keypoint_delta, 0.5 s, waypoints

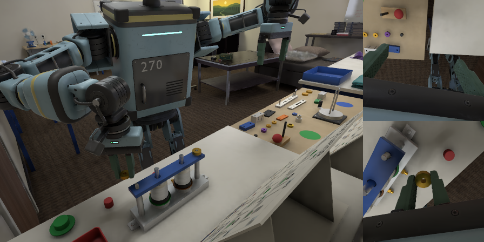R -159 348 414, 0 100 0, -100 0 -3, 24. L 326 149 781, 0 100 0, -86 0 -51, 110. Base. Camera 462, -2 45 90, 100 4 0

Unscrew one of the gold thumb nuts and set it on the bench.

R476569528471499487529499516 L500500500 B500500500
